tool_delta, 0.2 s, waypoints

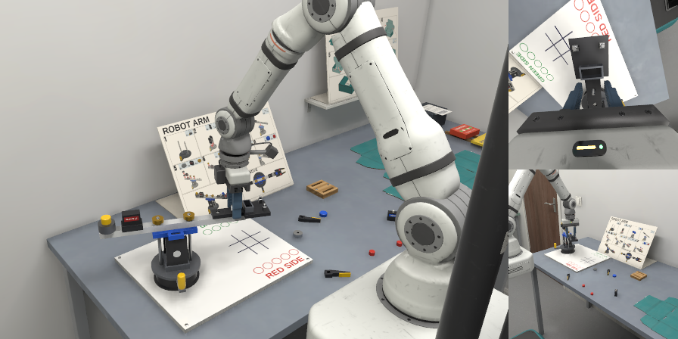R -33 639 1052, 0 100 0, 27 0 -96, 41. Base. Camera 827, 1 45 89, 100 -2 0

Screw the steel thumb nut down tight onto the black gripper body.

R500500496500500500500 B500500500
